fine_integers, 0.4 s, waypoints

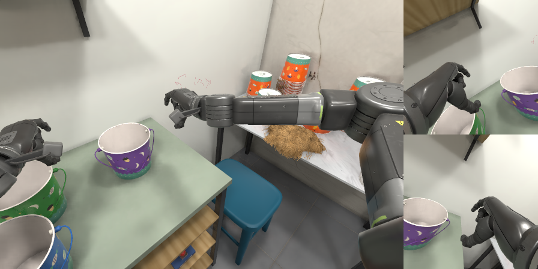R 615 -164 242, 52 24 -82, 82 10 56, 47, tips 14 5 122, 14 91 124, 6 43 74, -10 40 66, -21 39 59. L 588 162 245, 60 -16 -78, -80 -12 -59, 47, tips 14 -5 121, 15 -91 124, 6 -44 74, -10 -40 66, -22 -39 59. Base. Camera 91 -36 568, 72 -32 -61, -40 -92 1
61542,-16404,24154,17796,21226,7875,4699,1444,492,12208,1440,9072,12410,649,4311,7448,-963,3993,6600,-2097,3916,5933,58763,16187,24503,-19750,18549,-8322,4750,1437,-497,12137,1473,-9140,12389,612,-4354,7437,-1007,-4028,6568,-2174,-3932,5940,0,0,0

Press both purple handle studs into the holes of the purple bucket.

55334,-18962,28370,16430,18337,10160,5374,1812,-35,12423,1498,9382,12545,648,4313,7457,-968,3986,6603,-2153,3921,5975,54934,18930,28277,-16586,18129,-10192,5355,1583,37,12461,1477,-9422,12515,610,-4370,7290,-1012,-4028,6574,-2154,-3934,5949,36,-71,-2
